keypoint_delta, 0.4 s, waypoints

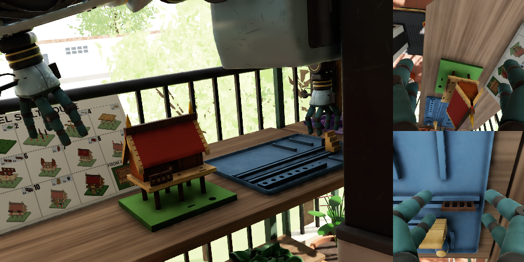R 397 331 1260, 0 100 -1, 84 1 54, 66, tips 19 -41 131, 19 41 131, -19 41 131, -19 -41 131. L -288 140 719, 14 98 16, -73 0 68, 112, tips 19 66 131, 19 -66 131, -19 -66 131, -19 66 131. Base. Camera 398, -2 23 97, 99 11 0

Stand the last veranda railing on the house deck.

R498530501497501497506500501t499500500i500500500m500500500r500500500 L500500500503500496496500503i500500500m500500500r500501500 B500500500
